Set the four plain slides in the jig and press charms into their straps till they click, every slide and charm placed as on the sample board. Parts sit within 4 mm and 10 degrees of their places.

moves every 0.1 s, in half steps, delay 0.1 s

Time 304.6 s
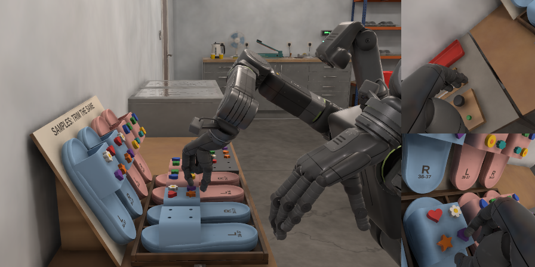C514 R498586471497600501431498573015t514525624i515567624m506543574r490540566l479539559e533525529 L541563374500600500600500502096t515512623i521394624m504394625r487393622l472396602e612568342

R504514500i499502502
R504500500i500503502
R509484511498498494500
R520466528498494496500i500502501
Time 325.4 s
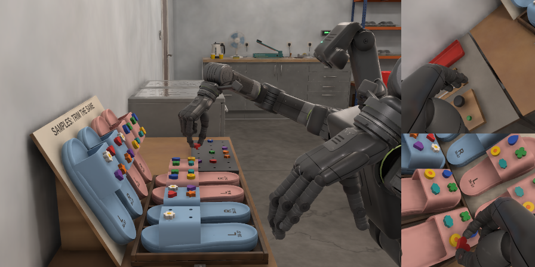C514 R496578532501600500425501434007t515531624i516563626m506544568r490542561l479540554e561555605 L541563374500600500600500502096t515512623i521394624m504394625r487393622l472396602e613567342

R484498391e430474439
R484496393
R486498393
R486500393
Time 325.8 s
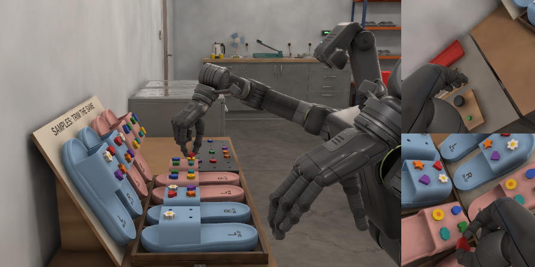C514 R492578509501600500425501434007t515531624i516563626m506544568r490542561l479540554e546550592 L541563374500600500600500502096t515512623i521394624m504394625r487393622l472396602e613567342

R486502393e444480416
R486502391e448480410
R486502393e455484408
R486504395e461488407
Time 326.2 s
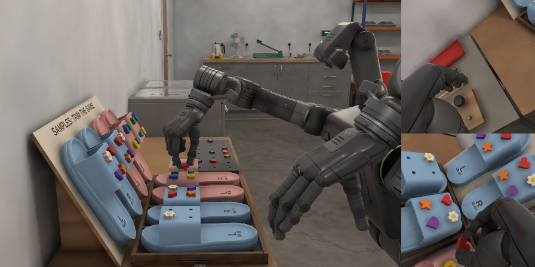C514 R489578485501600500425501434007t515531624i516563626m506544568r490542561l479540554e534546574 L541563373500600500600500502096t515512623i521394624m504394625r487393622l472396602e613568342

R484504393t501506498i500494498r500500499e465492401
R484506395t501507498i500493498m500500499e471494400
R486508397m500500498r500500498l500501499
R489506407t501508498i501492498
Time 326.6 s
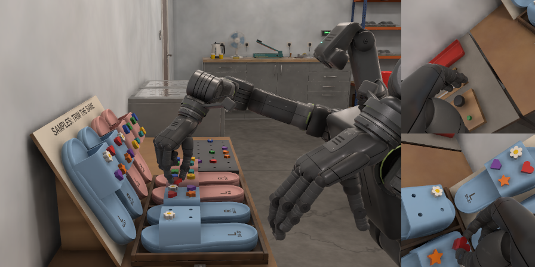C514 R486580462501600500425501434007t515532624i515563625m506544568r490542560l479540554e527544553 L541563373500600500600500502096t515512623i521394624m504394625r487393622l472396602e613568342

R493504431m500500498r499501498l500501499
R495502456l500500499
R497500480t501507499i501494499
Rt501505499i501496499
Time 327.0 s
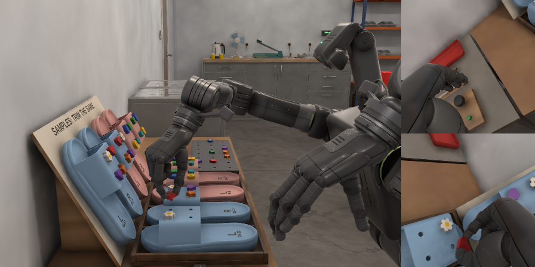C514 R484581446501600500425501434007t515532624i515563625m507544565r490542558l478541553e525544538 L541563373500600500600500502096t515512623i521394624m504394625r487393622l472396602e612568342

Ri501495499m500500502r500499501l501500501
Rt500504499r500499502
Rl501499502
hold
